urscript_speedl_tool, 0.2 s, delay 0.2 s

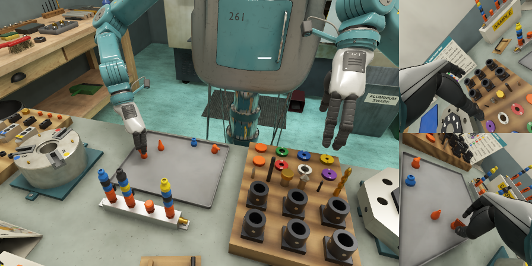R -188 481 532, 0 100 0, 42 0 -91, 16, tips 15 25 124, 15 69 125, 6 44 74. L 244 285 373, 0 100 0, 28 0 96, 96, tips 15 12 123, 21 -106 124, 4 -106 125. Base. Camera 533, -2 63 77, 100 2 0

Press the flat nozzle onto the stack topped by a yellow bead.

speedl(in_tool([0.000, 0.001, 0.019, 0.00, 0.00, 0.00]), a=5) # right
rq_move(241) # right
set_thumb([-0.004, 0.017, 0.000]) # right
set_index([0.000, -0.022, 0.000]) # right
set_middle([0.000, 0.000, 0.000]) # right
speedl(in_tool([0.000, 0.000, 0.000, 0.00, 0.00, 0.00]), a=5) # left
rq_move(0) # left
set_thumb([0.000, 0.000, 0.000]) # left
set_index([0.000, 0.000, 0.000]) # left
set_middle([0.000, 0.000, 0.000]) # left
set_base([0.000, 0.000, 0.00])
